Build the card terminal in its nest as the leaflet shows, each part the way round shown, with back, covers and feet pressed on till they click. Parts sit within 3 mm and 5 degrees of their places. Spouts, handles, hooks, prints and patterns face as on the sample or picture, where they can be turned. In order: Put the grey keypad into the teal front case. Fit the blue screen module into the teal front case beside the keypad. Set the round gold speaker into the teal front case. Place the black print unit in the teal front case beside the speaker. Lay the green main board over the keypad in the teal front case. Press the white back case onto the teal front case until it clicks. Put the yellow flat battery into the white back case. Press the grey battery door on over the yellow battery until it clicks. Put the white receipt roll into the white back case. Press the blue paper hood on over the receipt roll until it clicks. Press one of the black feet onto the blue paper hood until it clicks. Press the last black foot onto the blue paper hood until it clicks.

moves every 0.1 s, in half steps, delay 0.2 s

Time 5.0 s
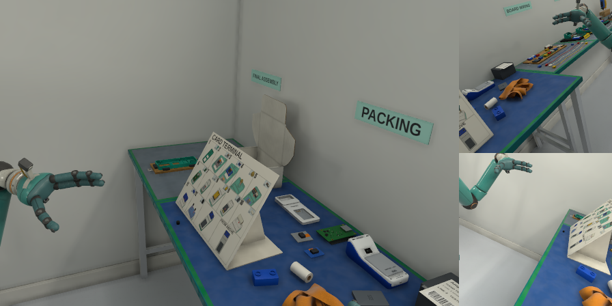C520 R539599339434507575568465564126t500425646i512574647m488574647e542656270 L421594430593507464464534413126t500575645i512426647m488426647e354658420

hold
R500494500 L500496500
R499482499e501478487 L499482499e509486502
R499468499501500499500e498458479 L499466499501500499500e513470501
R500454497e498446482 L499454499e513458501
R500446500e502442489 L499446499e509450505
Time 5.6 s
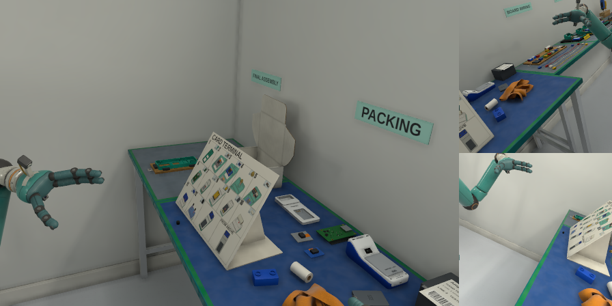C520 R539596339434507575568464564126t500425646i512574647m488574647e542654269 L420591430593506464464534413126t500575645i512426647m488426647e355657421

R500444500e502444491 L499444499e509448505
R499450499501500499500e500448492 L500450500e507452501
R499456499e495452493 L500456500501500499500e506456497
R499458499e494454495 L499460499e504458493
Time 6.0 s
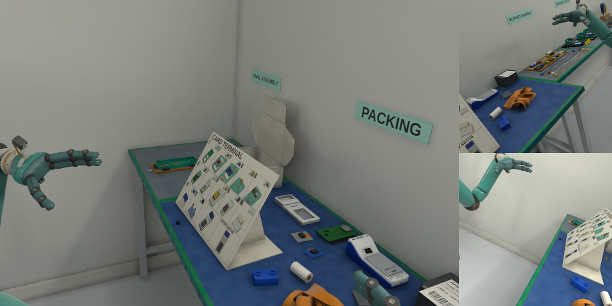C520 R539584338434507575568463563126t500425646i512574647m488574647e543642266 L420580429593506464464535413126t500575645i512426647m488426647e357646422

R500458500e494454495 L499458499e502456491
R500462500e493454493 L500458500e502456491
R500464500e490454493 L500462500e502456489
R501466501e488454492 L501468501e502458483
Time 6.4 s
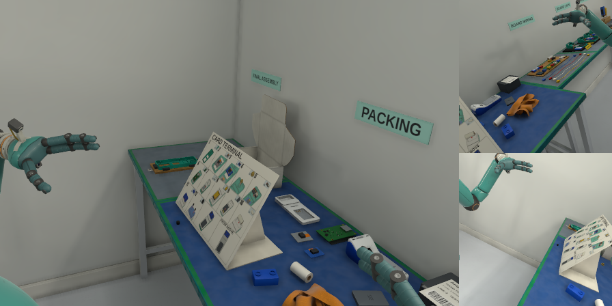C520 R539575338434506575568463563126t500425646i512574647m488574647e542631264 L420570429593506464464536414126t500575645i512426647m488426647e358637421

R503476503499500501500e483458492 L503478503499500501500e500462476
R503496503497500503500e485476492 L504496504497500503500e498478479
R503506503 L503506503
hold
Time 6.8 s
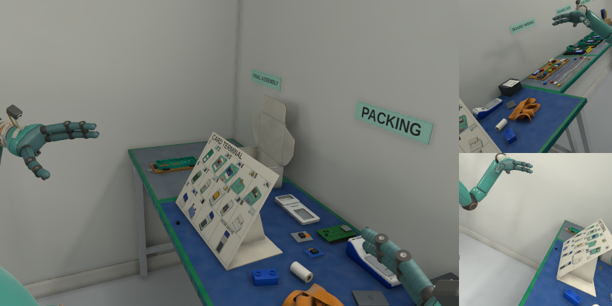C520 R539568338434506575568463563126t500425646i512574647m488574647e539621263 L420564429593506463464535414126t500575645i512426647m488426647e358628417

hold
hold
hold
R500498500 B502501500
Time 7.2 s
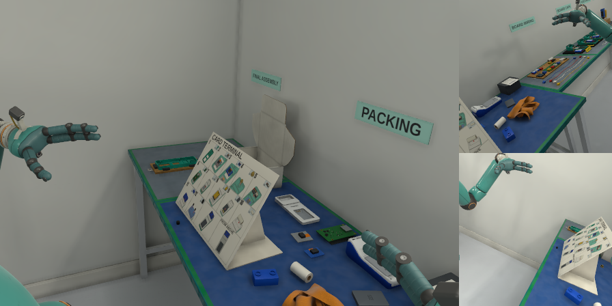C520 R539570339434506575568464564126t500425646i512574647m488574647e538621263 L421565430593507463464534413126t500575645i512426647m488426647e358627416

B508505499
L500498503 B517511497
B525516496
B533521495
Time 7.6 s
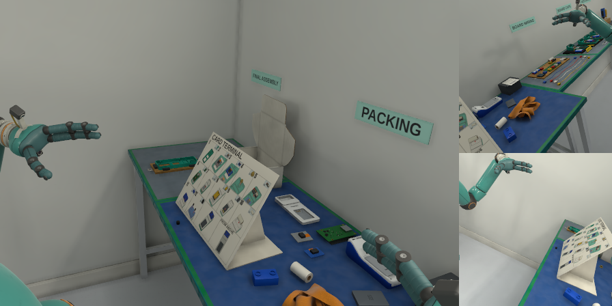C520 R540570340434506575569464563126t500425646i512574647m488574647e538620264 L421565431593507463463534413126t500575645i512426647m488426647e358627417

B540525494
B546528492
B550531492
B554534491
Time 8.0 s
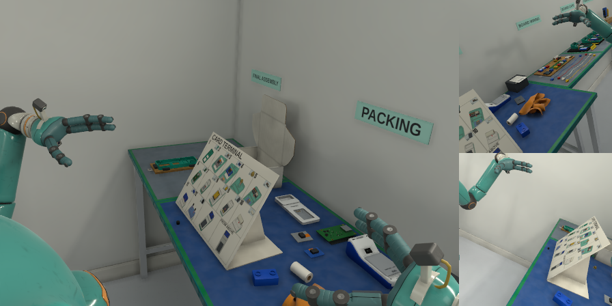C520 R542570356435506576570464562126t500425646i512574647m488574647e539620278 L425565450592507462462534414126t500575645i512426647m488426647e362627434

B556535491
B558536491
B558536491
B557535491
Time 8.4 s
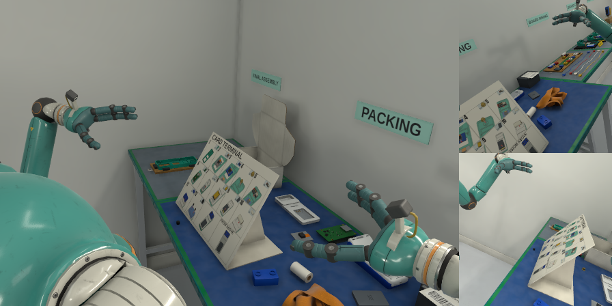C520 R546569381437506578571464560126t500425646i512574647m488574647e541620302 L432565478591506459460534415126t500575645i512426647m488426647e368627463

B555534491
B551532492
B547530492
B541526493
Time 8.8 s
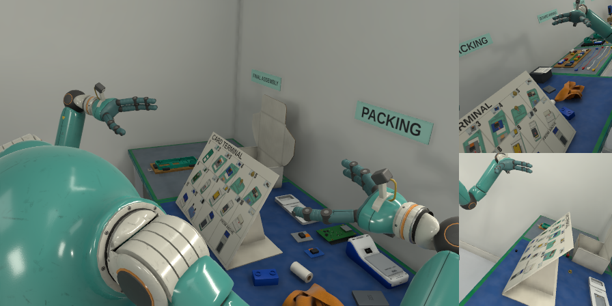C520 R551570407439506579573464559126t500425646i512574647m488574647e544620327 L440565506590507457457534416126t500575645i512426647m488426647e375627493

B535522494
B527517496
B519512497
B511506498
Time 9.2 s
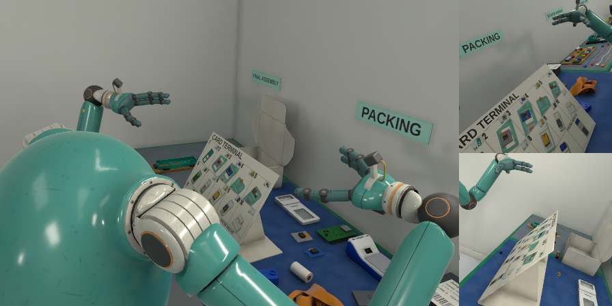C520 R555570424441506580574464557126t500425646i512574647m488574647e547620346 L446565526589506455456534417126t500575645i512426647m488426647e381627515

hold
hold
hold
hold
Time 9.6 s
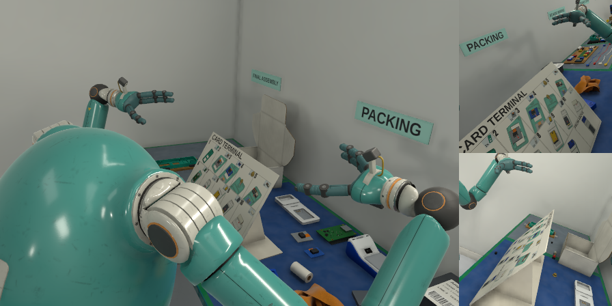C520 R557570428441506581574464557126t500425646i512574647m488574647e548620352 L447565530589506455455534417126t500575645i512426647m488426647e384627522

hold
hold
hold
R502490514494504495500t500502500i500498500m500498500
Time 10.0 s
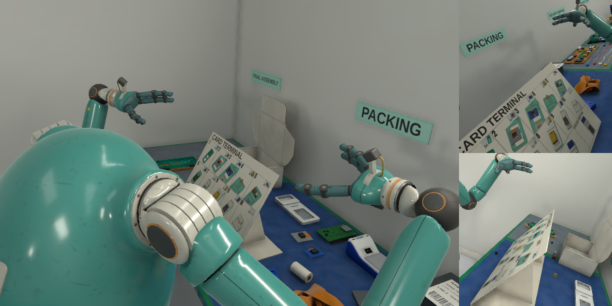C520 R556570428441506581574464557126t500425646i512574647m488574647e548620352 L447565530589506455455534417126t500575645i512426647m488426647e383627522

R504482531487506490500t500511500i500489500m500489500
R507494550481508488500t500512500i500488500m500488500
R511514566478512486500t500510499i500489499m500489499
R513528577475514484500t500507499i500490499m500490499
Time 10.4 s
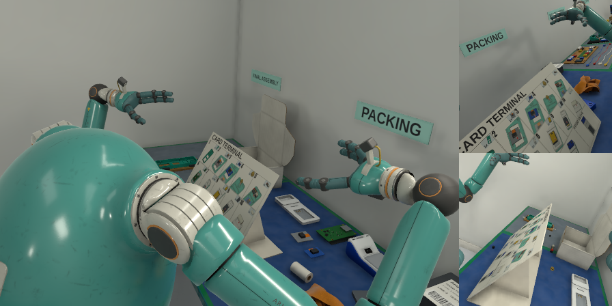C520 R557567432444514582574464557117t500432646i512566647m488566647e551616352 L447565530589506455455534417126t500575645i512426647m488426647e383627522

R515536581470514483500t500506500i500489500m500489500
R513544580469516484500t500506500i500488500m500488500
R514546578469516484500t500506500i500488500m500488500
R513550577469516484500t500508500i500488500m500488500
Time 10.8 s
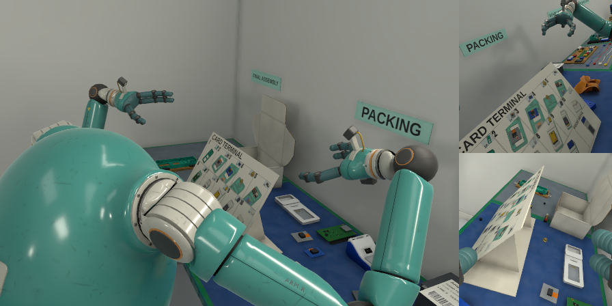C520 R560574449455537581576467557094t500442646i512553647m488553647e557607355 L447565530589506455455534417126t500575645i512426647m488426647e383627522

R513552577468516486500t500508500i500488500m500488500
R511554576468516486500t500509500i500488500m500488500
R511554576467514488500t500509500i500488500m500488500
R511558573467514488500t500509500i500489500m500489500
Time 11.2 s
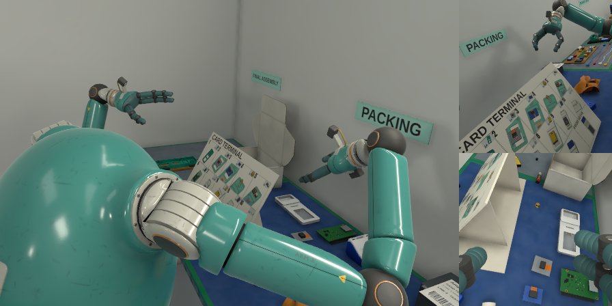C520 R563586465469559574579473555070t500451646i512538647m488538647e563597363 L447565530589507455455534417126t500575645i512426647m488426647e383627522

R510560570467516490500t500509500i500495500m500495500
R510564567467516490500t500512500i500496500m500496500
R509566564467516490500t500512500
R510570560466514492500t500503499i500496499m500496499
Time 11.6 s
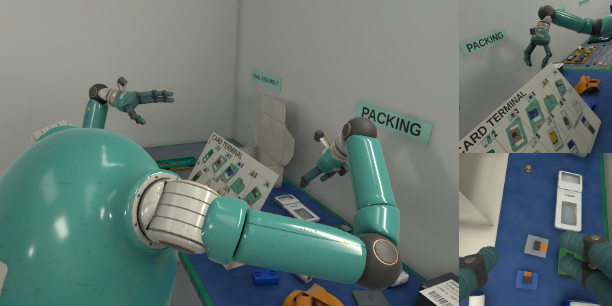C520 R566599480481578560583480552049t500462646i512528647m488528647e567591379 L447565530589507455455534417126t500575645i512426647m488426647e383627522

R509574554466514492500t500513496i500487497m500487497
R505580546466516495500t500503500i500499500m500499500
R504584538466516495500t500513497i500493498m500493498
R504586531466514495500t500498502i500506502m500506502
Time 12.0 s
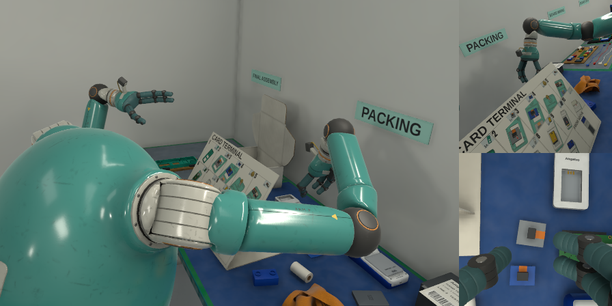C520 R568615493491592539587488547029t500474644i512520645m488520645e566589398 L447565530589507455455534417126t500575645i512426647m488426647e383627522

R502588524468514496500i500505501m500505501
R501586516468514499500
R500578510471512498500
R501564506476510499500
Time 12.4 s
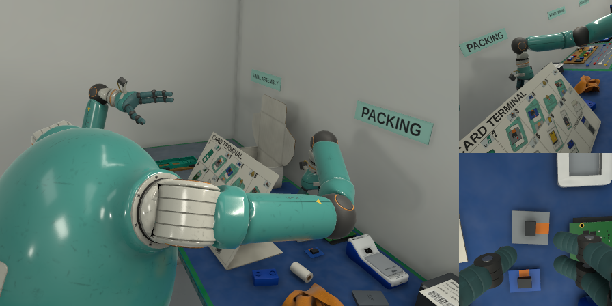C520 R569634498496599516592497539032t500475645i512524646m488524646e560591415 L447565530589507455455534417126t500575645i512426647m488426647e383627522

R500550503481508498500
R500526500491504498500
R500508500
R500500500500500500500
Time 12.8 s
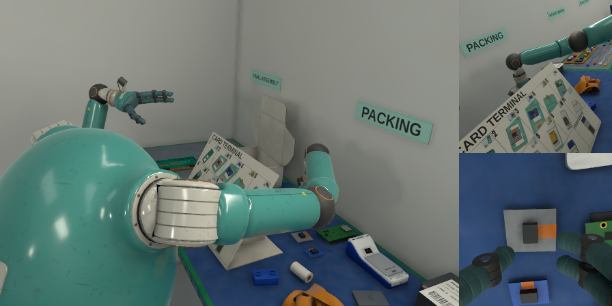C520 R569647499497600499594503533035t500474646i512525646m488525646e553592426 L447565530589506455455534417126t500575645i512426647m488426647e383627522

hold
hold
R499512504500502500500
R500524507
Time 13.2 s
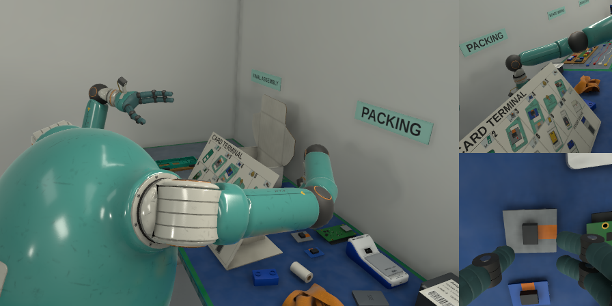C520 R569647499497600499594503533035t500474646i512525646m488525646e552593427 L447565530589506455455534417126t500575645i512426647m488426647e383627522

R500530507
R499528504
R500522503
R500514500500502500500
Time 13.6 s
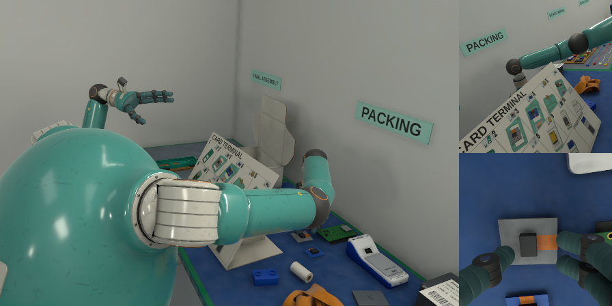C520 R569652500497600499595503532035t500474646i512525646m488525646e550594429 L447565530589506455455534417126t500575645i512426647m488426647e383627522

R500506500
hold
hold
Rt500505500i500495500m500495500
hold
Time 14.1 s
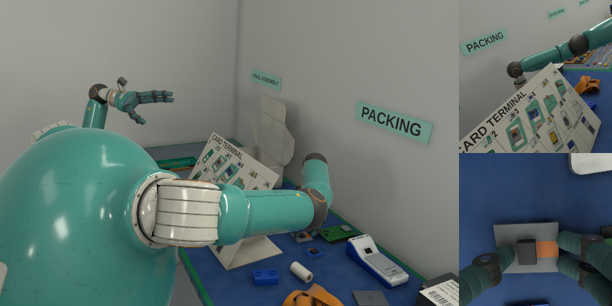C520 R569655500497600499595504531035t500474646i512525646m488525646e550595429 L447565530589506455455534417126t500575645i512426647m488426647e383627522

Rt500505500
Rt500505500i500495500m500499500
Rt500502499i500499499
Rt500504498i500497499m500497499
hold
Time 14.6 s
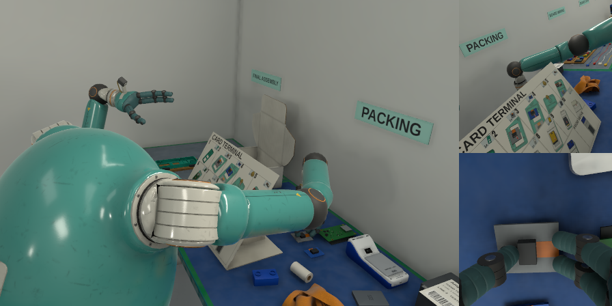C520 R569655501497600499595503531027t500477645i512522646m488522647e550595429 L447565530589506455455534417126t500575645i512426647m488426647e383627522

Rt500505499i500496499m500496499
R500502500
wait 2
R500498500 L519502512502492501500
R500490500 L538504523503484502500
R500482500 L552506534505476504500
R500470500501500498500 L560504543508470503500
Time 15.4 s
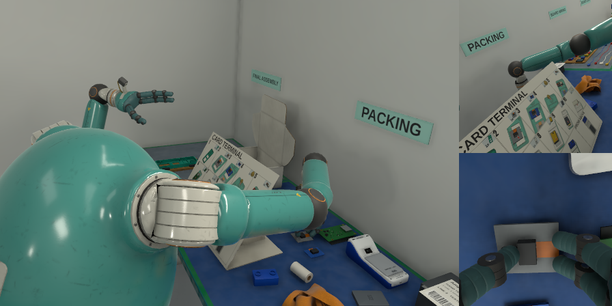C520 R569655501497600499595503531027t500478646i512522646m488522647e550595429 L449565531590507457457534416126t500575645i512426647m488426647e384627522

R500452500505500496500 L564502548509466502500
R500430500509500494500 L565498551510462500500
R498412499513500492500e531468468 L562492551513462500500
R498398499517500490500 L556486549514464498500
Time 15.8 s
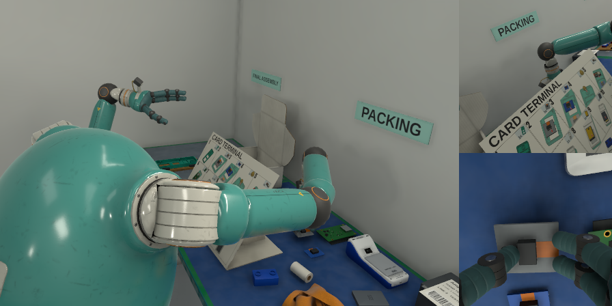C520 R569648501498600501595502531027t500478646i512522646m488522647e552593428 L461566540597511476474538411126t500575645i512426647m488426647e386626523

R500392497517500490500 L550482547515464496500
R498390499517500490500 L545476543518464496500e527494508
R498390499517500490500 L537470540519464494500e530494507
R497394498516500489500 L531466536519466492500e530496507
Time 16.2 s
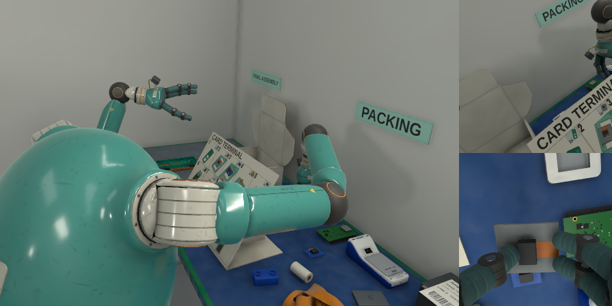C520 R569627500505599512595491531027t500478646i512522646m488522647e558586421 L474563551599510504499547412126t500575645i512426647m488426647e390624526

R497394498516500489500 L527462530520468490500
R497392498517500490500 L522454527521468488500
R496390499517500490500 L514448521524470488500
R495392496517500490500 L511448516524472488500
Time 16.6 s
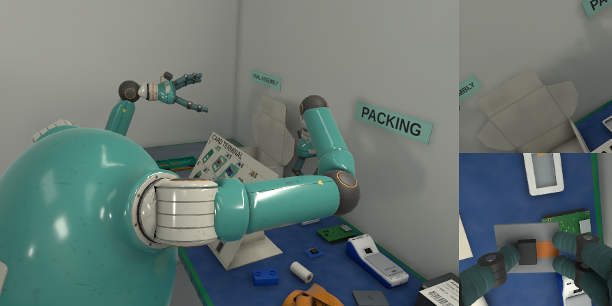C520 R568604500513596524593480529027t500478646i512522646m488522647e561577417 L481556560595502530523558422126t500575645i512426647m488426647e397623528

R492392497517500490500e505440486 L507448510522474487500
R489396494516500489500e504432481 L505450504520476487500
R484402491516500489500e501442486 L500458500517480490500
R478412489514500491500e498458489 L498466499513486492500
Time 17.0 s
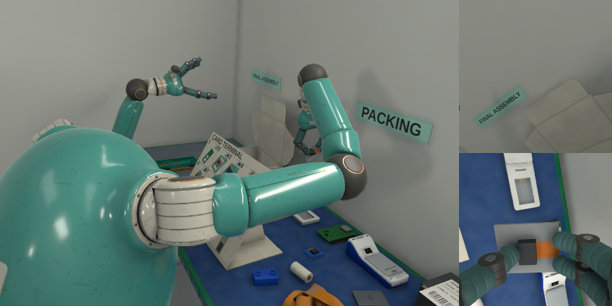C520 R567580500520591537592469526027t500478646i512522646m488522647e562566415 L484544564587487548543567440126t500575645i512426647m488426647e404621529

R470438487512500494500e499466484 L498482499508492496500
R464466485509500494500e504472475
R476486489
hold
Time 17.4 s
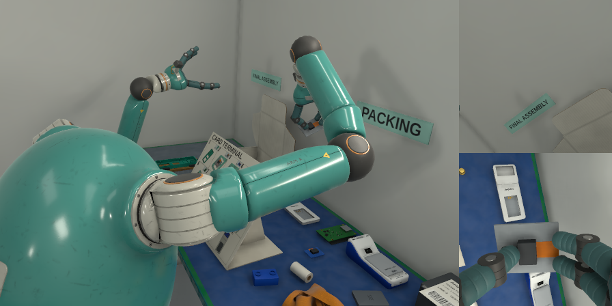C520 R562561498526585546589460522027t500478646i512522646m488522647e562556412 L484537564580477556553570452126t500575645i512426647m488426647e409620529

hold
hold
hold
B501501500
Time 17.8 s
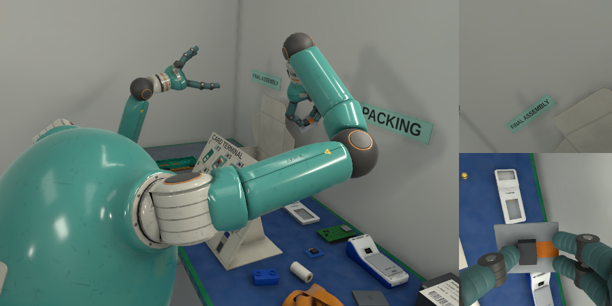C520 R559560496528583548589458521027t500478646i512522646m488522647e563554410 L484537564580477556553570452126t500575645i512426647m488426647e409620529

B502504500
B504508500
B506511500
B508514500
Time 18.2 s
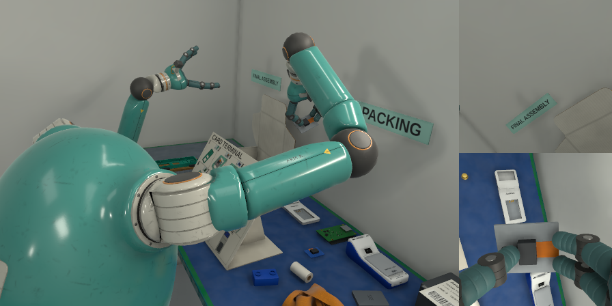C520 R559560497528583548589459521027t500478646i512522646m488522647e562554411 L483537564580477556553570452126t500575645i512426647m488426647e409620530

B510517500
B511520500
B513523500
B514525500
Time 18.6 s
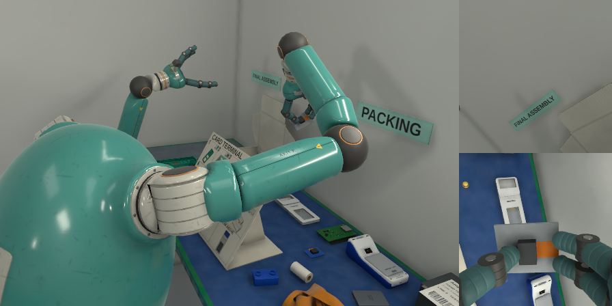C520 R557560504528583548589459521027t500478646i512522646m488522647e560554417 L481537572580477556553570452126t500575645i512426647m488426647e407620536

B516527500
B517529501
B518531501
B519533500
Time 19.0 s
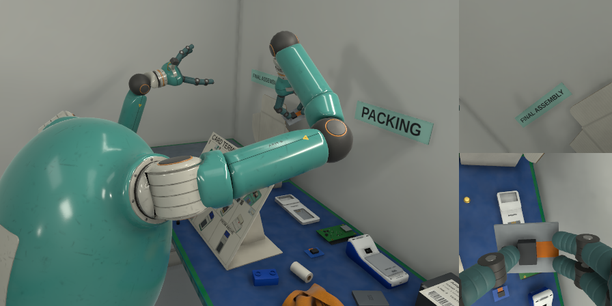C520 R553560517528583548589459521027t500478646i512522646m488522647e557554429 L477537584580477556553570452126t500575645i512426647m488426647e403620548

B520535500
B521537500
B521538500
B522539500
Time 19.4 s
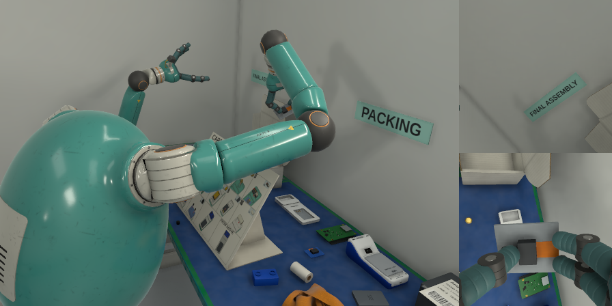C520 R548560533528583548589459521027t500478646i512522646m488522647e552554445 L472537600580477556553570452126t500575645i512426647m488426647e398620564

B522539500
B523539500
B523539500
B523540501
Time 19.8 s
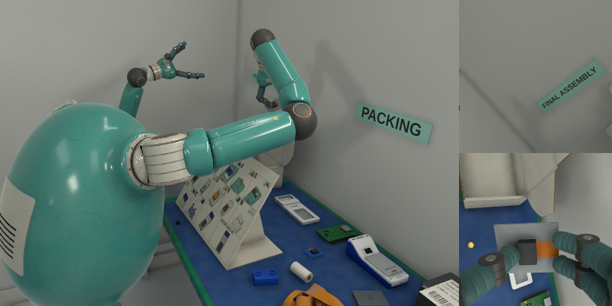C520 R543560552528583548588459521027t500478646i512522646m488522647e547554463 L467537619580477556553570452126t500575645i512426647m488426647e393620582

B522539501
B522539500
B521537500
B521537500
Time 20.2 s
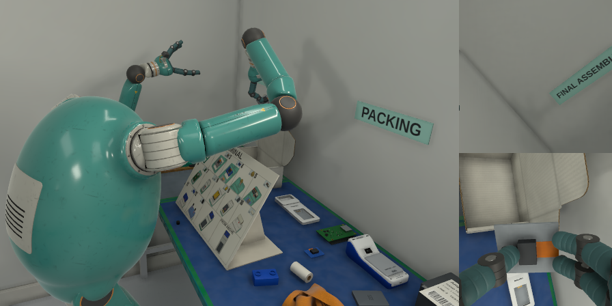C520 R537560571528583548588459521027t500478646i512522646m488522647e541554482 L461537638580477556553570452126t500575645i512426647m488426647e387620601

B520535500
B519533500
B518532500
B517530500
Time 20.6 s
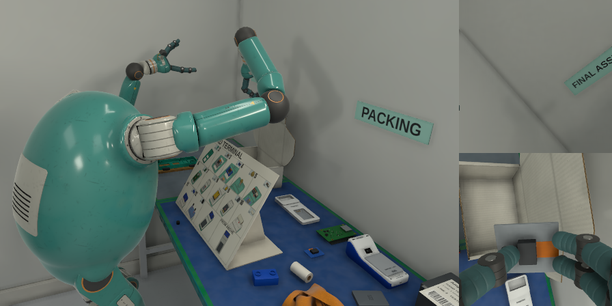C520 R532560588528583548588459521027t500478646i512522646m488522647e536554500 L456537655580477556553570452126t500575645i512426647m488426647e382620618

B516527500
B514525501
B513523501
B511520500
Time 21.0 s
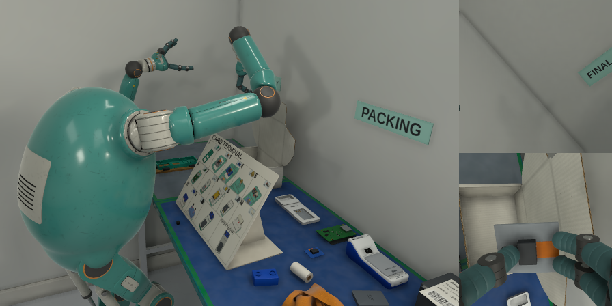C520 R528560602528583548588459521027t500478646i512522646m488522647e531554514 L451537669580477556553570452126t500575645i512426647m488426647e377620633

B510517500
B508514500
B506511500
B504508500
